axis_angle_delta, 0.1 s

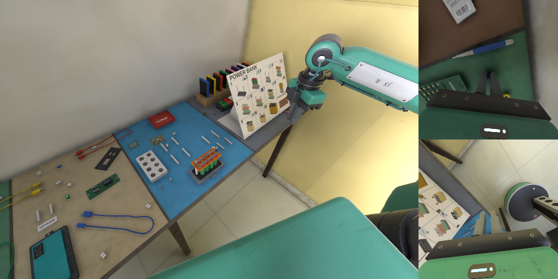R 438 -436 214, 0 0 -100, -99 14 0, 11. L 480 857 14, 0 0 -100, 99 -15 0, 9. Base. Camera 129 -25 561, 65 -23 -73, -33 -94 0

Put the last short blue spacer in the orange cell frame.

right position: 0.0 0.0 0.0
left position: -0.1 -0.1 2.3; gripper: 0.0
base: 0.0 0.0 0.0
